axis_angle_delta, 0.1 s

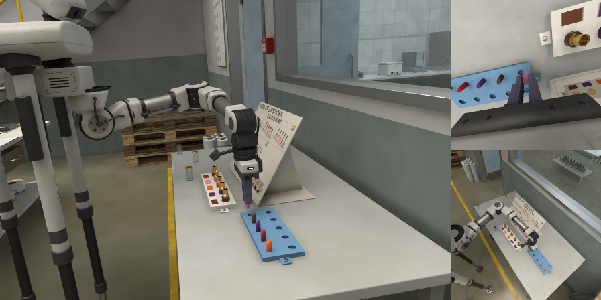R 673 -250 59, 0 0 -100, 0 100 0, 11. Base. Camera 479 -1170 459, 14 95 -26, 98 -17 -7

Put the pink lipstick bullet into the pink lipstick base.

position: -0.7 4.2 1.8; rotation: 0.36 0.92 0.13 0.1; gripper: 0.9
base: 0.0 0.0 0.0
